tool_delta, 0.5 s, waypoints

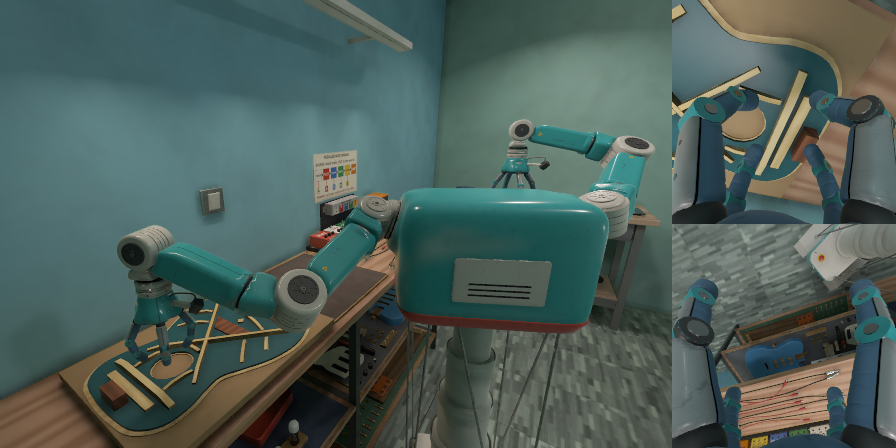R 610 210 1063, 0 100 0, -99 0 14, 126, tips 0 -73 123, 72 0 123, 0 72 123, -72 0 123. L -347 404 521, -1 100 -1, 53 0 -85, 60, tips 0 37 123, 37 0 124, 0 -36 124, -36 0 123. Base. Camera 556, 0 28 96, 100 2 0

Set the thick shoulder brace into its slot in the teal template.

R500500500500500500500 L527517510499500460501t500500500i500500500m500500500r500500500 B500500500
